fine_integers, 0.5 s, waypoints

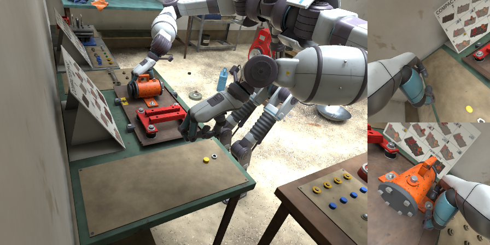R 619 -216 17, 0 0 -100, 99 14 0, 23, tips 24 28 134, 25 88 135, 8 54 93. L 648 417 175, 0 0 -100, -100 9 0, 16, tips 24 -33 133, 26 -84 135, 9 -54 93. Base. Camera 979 856 608, -42 -70 -57, -89 44 12
61935,-21611,1741,-20532,-23757,-10,2300,2389,2786,13351,2487,8846,13532,841,5405,9286,64822,41669,17543,-21230,23157,-87,1607,2411,-3258,13293,2594,-8396,13508,852,-5414,9274,0,0,0

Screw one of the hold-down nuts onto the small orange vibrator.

62498,-26464,7825,-20674,-23625,-6,2351,2401,2727,13271,2463,8855,13533,843,5413,9238,61242,39901,15275,-18459,25395,-72,1574,2411,-3237,13295,2596,-8402,13504,852,-5392,9224,6,3,0
